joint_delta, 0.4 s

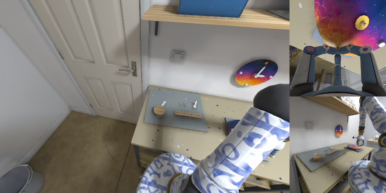R joints 22 34 -37 102 25 52 15, 355 -356 61, 0 0 -100, 8 -100 0, 9, tips 0 -12 132, 11 6 132, -12 7 132. Torso joints 522. Base. Camera 17 171 685, 65 17 -74, 25 -97 0

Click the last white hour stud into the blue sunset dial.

R504507505502506492496491t500512492i483491486m518491485 B500500500
